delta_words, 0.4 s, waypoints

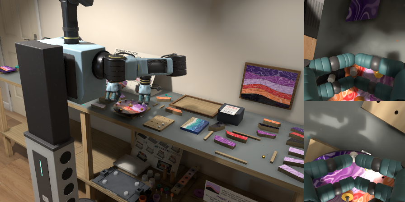R -21 591 1380, 0 100 -1, -11 -1 -99, 2, tips 19 -10 108, 19 8 109, -19 6 108, -19 -6 108. L -204 596 1418, 0 100 0, 24 0 97, 0, tips 19 7 109, 19 -6 108, -19 -7 108, -19 7 108. Base. Camera 649, 1 38 93, 100 -4 0

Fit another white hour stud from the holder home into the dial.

R left 18 up 2 away 19 tipaway 1 ccw 2 close 2t500503498i500495496m500496497r500505497 L right 0t500499499i500501498m500501499r500498499 B500500500
